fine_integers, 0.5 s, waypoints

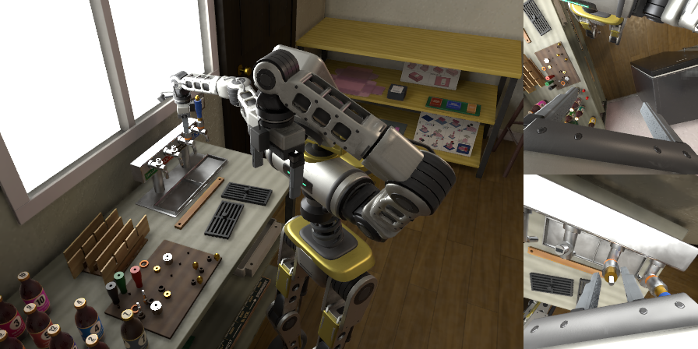R 70 -775 251, 0 0 -100, -43 -90 0, 35. L 280 136 643, 0 0 -100, 0 100 0, 110. Base. Camera 665 661 1124, -45 -67 -59, -82 57 -1
7029,-77458,25149,30623,-6872,45,3546,28008,13584,64281,-5,-31413,-3,11000,0,0,0

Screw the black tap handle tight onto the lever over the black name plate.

8959,-75604,29686,30777,-6089,56,3546,28011,13591,64282,-4,-31413,-2,11000,-1,-2,1
